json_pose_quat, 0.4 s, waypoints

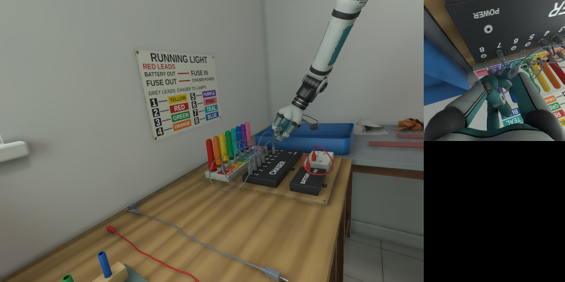R 593 -317 92, 56 20 -81, 71 40 59, 23, tips 0 31 93, 8 0 141, 9 -6 122, 7 -16 110, -14 -3 145. Base. Camera 308 489 319, 59 -77 -24, -80 -58 -13
{"arm": {"position": [0.593, -0.317, 0.092], "rotation": [0.195, 0.493, 0.812, 0.244], "gripper": 0.023, "thumb": [0.000, 0.031, 0.093], "index": [0.008, 0.000, 0.141], "middle": [0.009, -0.006, 0.122], "ring": [0.007, -0.016, 0.110], "little": [-0.014, -0.003, 0.145]}, "base": [0.000, 0.000, 0.000]}

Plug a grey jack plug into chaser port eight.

{"arm": {"position": [0.590, -0.322, 0.073], "rotation": [0.196, 0.493, 0.813, 0.241], "gripper": 0.024, "thumb": [0.000, 0.028, 0.100], "index": [-0.003, 0.001, 0.134], "middle": [0.006, -0.009, 0.116], "ring": [0.013, -0.018, 0.100], "little": [0.000, 0.000, 0.138]}}
